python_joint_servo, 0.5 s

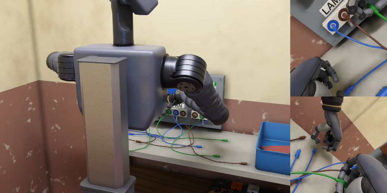R joints 46 15 -56 73 83 -46 -57, 577 74 77, 18 33 -93, 10 93 35, 0, tips 18 40 104, 19 60 107, 6 45 62, -10 43 56, -22 42 51. L joints 85 48 -124 110 23 -54 93, 523 231 36, 3 9 -100, -100 4 -3, 8, tips 18 -31 106, 18 -64 108, 6 -43 74, -10 -41 66, -22 -40 59. Torso joints 760. Base. Camera -971 -456 673, 90 34 -28, 35 -94 -2
right.servo_j([0.806, 0.260, -0.979, 1.270, 1.449, -0.808, -0.988])
right.gripper.move(0.000)
right.move_thumb(0.018, 0.040, 0.104)
right.move_index(0.019, 0.060, 0.107)
right.move_middle(0.006, 0.045, 0.062)
right.move_ring(-0.010, 0.043, 0.056)
right.move_little(-0.022, 0.042, 0.051)
left.servo_j([1.480, 0.840, -2.168, 1.914, 0.408, -0.943, 1.627])
left.gripper.move(0.008)
left.move_thumb(0.018, -0.031, 0.106)
left.move_index(0.018, -0.064, 0.108)
left.move_middle(0.006, -0.043, 0.074)
left.move_ring(-0.010, -0.041, 0.066)
left.move_little(-0.022, -0.040, 0.059)
torso.move(0.760)
base.move(0.000, 0.000, 0.000)

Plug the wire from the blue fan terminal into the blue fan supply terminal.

right.servo_j([0.813, 0.233, -0.974, 1.219, 1.468, -0.811, -1.034])
right.move_thumb(0.021, 0.059, 0.091)
right.move_index(0.022, 0.040, 0.094)
right.move_middle(0.006, 0.044, 0.063)
right.move_ring(-0.011, 0.042, 0.056)
right.move_little(-0.021, 0.041, 0.051)
left.servo_j([1.494, 0.835, -2.189, 1.912, 0.405, -0.930, 1.636])
left.move_thumb(0.017, -0.030, 0.106)
left.move_little(-0.021, -0.040, 0.059)
